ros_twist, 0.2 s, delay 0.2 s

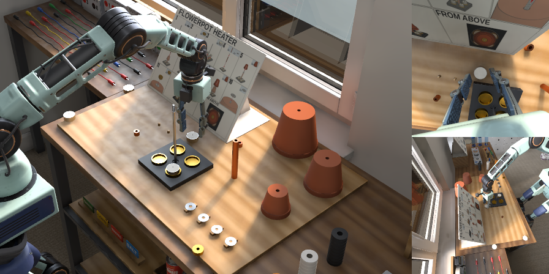R 649 17 61, 0 1 -100, 35 -94 -1, 53. Base. Camera -378 -1082 1217, 55 56 -62, 71 -70 0

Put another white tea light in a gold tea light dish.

twist: {linear: {x: -0.001, y: 0.000, z: -0.012}, angular: {x: 0.00, y: 0.00, z: 0.00}}
gripper: {position: 0.053}
cmd_vel: {linear: {x: 0.000, y: 0.000}, angular: {z: 0.00}}
